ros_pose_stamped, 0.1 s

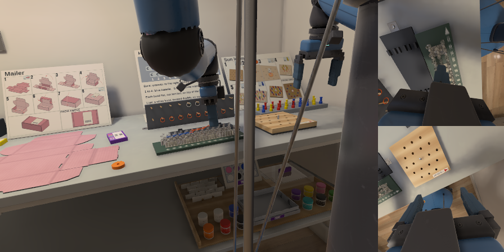R 435 -187 163, 14 0 -99, 0 -100 0, 94. L 445 122 57, -2 -8 -100, -99 16 0, 0. Base. Camera -223 172 250, 96 4 -28, 2 -100 -8
right_pose: {position: {x: 0.4348, y: -0.1867, z: 0.1633}, orientation: {x: 0.998, y: 0.002, z: 0.071, w: 0.001}}
right_gripper: {position: 0.0940}
left_pose: {position: {x: 0.4452, y: 0.1217, z: 0.0571}, orientation: {x: 0.647, y: -0.761, z: 0.026, w: 0.033}}
left_gripper: {position: 0.0000}
base: {forward: 0.0000, left: 0.0000, turn_left: 0.000}

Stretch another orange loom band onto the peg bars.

right_pose: {position: {x: 0.4346, y: -0.1868, z: 0.1634}, orientation: {x: 0.998, y: 0.002, z: 0.071, w: 0.001}}
left_pose: {position: {x: 0.4457, y: 0.1224, z: 0.0574}, orientation: {x: 0.645, y: -0.759, z: 0.053, w: 0.065}}
base: {forward: 0.0001, left: 0.0000, turn_left: 0.000}
